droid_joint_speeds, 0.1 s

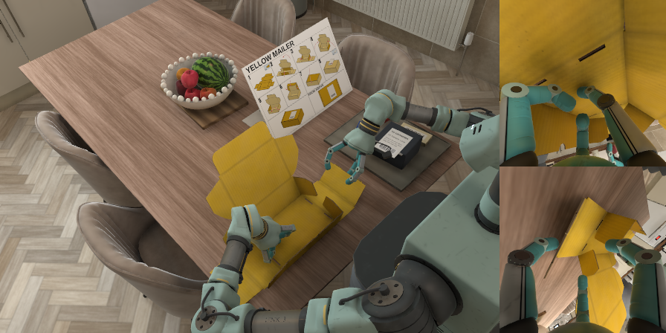R joints 39 47 -41 97 -115 91 95, 470 -185 84, 0 65 -76, 0 76 65, 78, tips 0 -49 148, 40 23 145, -40 23 145. L joints 54 38 -73 99 -127 79 34, 469 99 17, 2 -43 -90, 100 3 1, 11, tips 0 -2 145, 17 -10 109, -16 -10 108. Torso joints 361. Base. Camera -47 526 1127, 54 -38 -75, -66 -75 -9

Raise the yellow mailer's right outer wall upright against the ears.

[-0.09, -0.04, 0.03, -0.13, 0.09, -0.06, -0.14, 0.21, 0.000, 0.029, -0.009, 0.000, 0.000, 0.000, 0.000, 0.000, 0.000, 0.00, 0.00, 0.00, 0.00, 0.00, 0.00, 0.00, 0.80, 0.000, 0.000, 0.000, 0.000, 0.000, 0.000, 0.000, 0.000, 0.000, 0.000, 0.000, 0.000, 0.00]
